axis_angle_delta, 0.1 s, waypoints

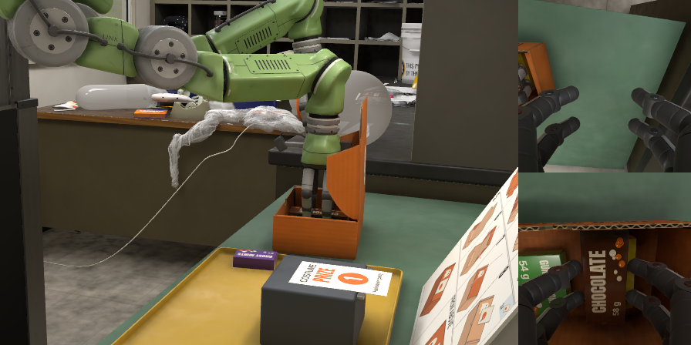R 503 168 42, 0 3 -100, -4 100 3, 46, tips 19 -31 147, 18 31 147, -18 31 147, -18 -31 146. L 466 370 176, 21 0 -98, -2 100 0, 53, tips 18 34 147, 18 -34 147, -18 -35 146, -18 35 146. Base. Camera 669 -995 369, -23 95 -22, 97 24 3

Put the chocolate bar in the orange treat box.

right position: 0.0 0.0 0.0; gripper: 5.0; thumb: 0.0 -0.1 0.0; index: 0.0 0.1 0.0; middle: 0.0 0.2 0.0; ring: 0.0 -0.1 0.0
left position: 0.0 0.0 0.0; thumb: 0.0 0.0 0.0; index: 0.0 0.0 0.0; middle: 0.0 0.0 0.0; ring: 0.0 0.0 0.0
base: 0.0 0.0 0.0
